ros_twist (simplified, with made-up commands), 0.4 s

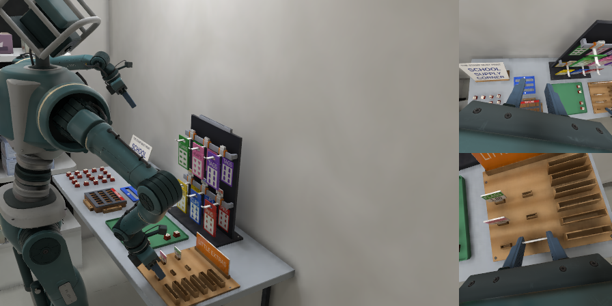R 265 -278 31, 50 0 -87, 0 -100 0, 43. L 443 324 415, 56 -16 -82, -27 -96 0, 40. Base. Camera -289 -1354 866, 56 76 -34, 82 -57 7

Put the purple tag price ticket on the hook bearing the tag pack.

right_twist: {linear: {x: 0.042, y: 0.016, z: 0.130}, angular: {x: 0.00, y: 0.00, z: 0.00}}
right_gripper: {position: 0.039}
left_twist: {linear: {x: 0.000, y: 0.000, z: 0.000}, angular: {x: 0.00, y: 0.00, z: 0.00}}
left_gripper: {position: 0.040}
cmd_vel: {linear: {x: 0.000, y: 0.000}, angular: {z: 0.000}}
